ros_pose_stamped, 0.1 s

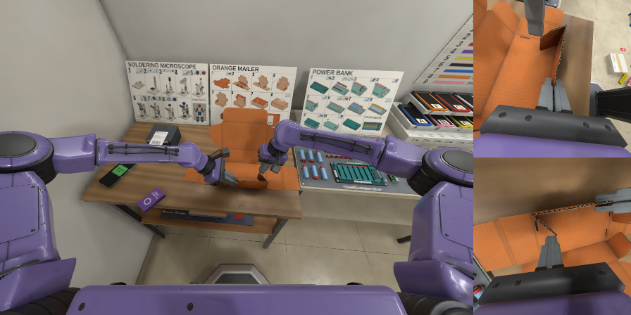R 504 -103 882, 1 26 -97, 3 97 26, 0. L 457 12 870, -2 -67 -74, -100 3 -1, 7. Base. Head 0 52. Camera 126 0 1437, 62 0 -78, 0 -100 0
right_pose: {position: {x: 0.5036, y: -0.1028, z: 0.8822}, orientation: {x: 0.014, y: 0.991, z: 0.131, w: 0.003}}
right_gripper: {position: 0.0000}
left_pose: {position: {x: 0.4569, y: 0.0124, z: 0.8702}, orientation: {x: 0.648, y: -0.672, z: 0.252, w: 0.255}}
left_gripper: {position: 0.0068}
base: {forward: 0.0000, left: 0.0000, turn_left: 0.000}
head: {pan: 0.000, tilt: 0.901}

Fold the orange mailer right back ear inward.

right_pose: {position: {x: 0.5130, y: -0.1309, z: 0.9060}, orientation: {x: 0.040, y: 0.977, z: 0.210, w: 0.009}}
right_gripper: {position: 0.0001}
left_pose: {position: {x: 0.4568, y: 0.0126, z: 0.8696}, orientation: {x: 0.649, y: -0.671, z: 0.252, w: 0.256}}
left_gripper: {position: 0.0002}
base: {forward: 0.0001, left: 0.0000, turn_left: 0.000}
head: {pan: 0.001, tilt: 0.900}
